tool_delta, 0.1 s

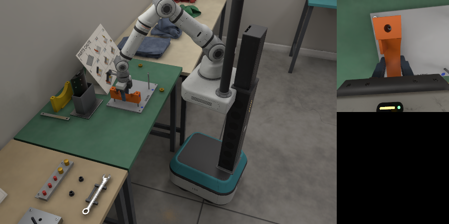R -246 1069 1347, 1 100 1, 31 -1 95, 34. Base. Camera 1134, 0 66 75, 100 0 0

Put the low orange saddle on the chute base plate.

R501498504501500500466
